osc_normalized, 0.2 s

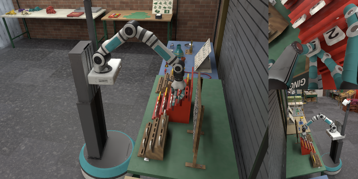R 657 -140 217, 5 -1 -100, 100 -7 5, 5, tips 0 -10 147, 89 -29 145, 7 9 146, -6 9 147, -100 -33 140. Base. Camera 569 -1501 1144, -15 83 -54, 99 15 -5

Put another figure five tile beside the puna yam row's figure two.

[0.000, 0.000, -0.005, 0.000, 0.000, 0.000, 1.00, 0.000, -0.029, 0.022, 0.000, 0.000, 0.000, 0.011, 0.024, 0.016, -0.022, 0.024, 0.019, 0.000, 0.000, 0.000, 0.000, 0.000, 0.000]
